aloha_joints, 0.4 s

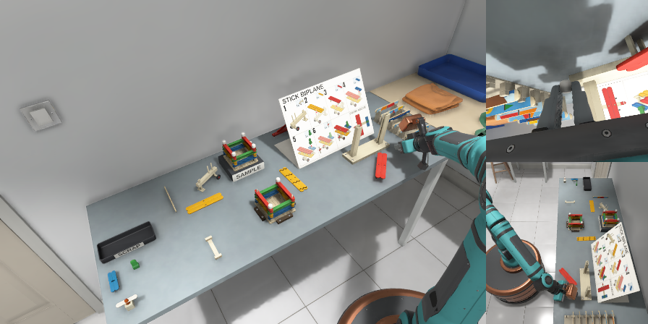R joints 69 0 123 59 27 -79, 379 -596 45, 59 -44 -68, 60 80 0, 15. Base. Camera 214 519 902, 51 -53 -67, -77 -63 -9
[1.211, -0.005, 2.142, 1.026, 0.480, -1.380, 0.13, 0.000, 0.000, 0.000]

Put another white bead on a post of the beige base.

[1.103, -0.132, 2.204, 0.945, 0.563, -1.332, 0.00, 0.000, 0.000, 0.000]
